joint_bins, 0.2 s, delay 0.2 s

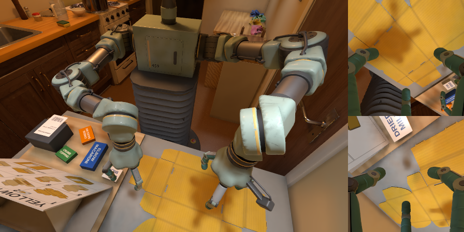R joints 86 7 -79 76 114 -118 -7, 581 7 121, 16 -2 -99, -40 91 -9, 81, tips 0 -47 147, 42 25 146, -42 25 146. L joints 118 37 -124 77 -88 92 -16, 578 280 201, 1 -9 -100, 95 -31 4, 102, tips 0 60 147, 51 -29 147, -51 -29 147. Torso joints 298. Base. Camera 780 190 649, -68 -14 -72, -22 97 3

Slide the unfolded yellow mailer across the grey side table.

121 119 130 105 113 140 108 136 128 127 128 128 128 128 128 128 128 120 129 128 116 128 122 149 160 128 126 128 126 129 128 130 129 128 128 128 128 128
